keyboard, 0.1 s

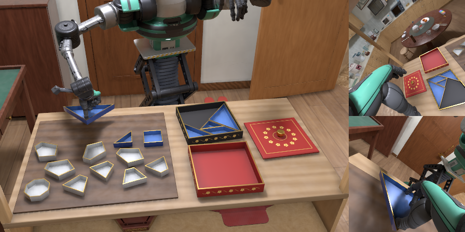R -359 875 1238, -1 100 3, -5 -3 100, 39, tips 18 7 125, 21 88 127, 5 34 94, -10 40 66, -21 39 59. L 202 491 1351, 0 100 0, -36 0 93, 96, tips 15 12 123, 21 -106 124, 4 -106 125, -13 -107 122, -28 -104 102. Base. Camera 965, 0 59 81, 100 0 0

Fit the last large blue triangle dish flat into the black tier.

R> d24 w4 z28
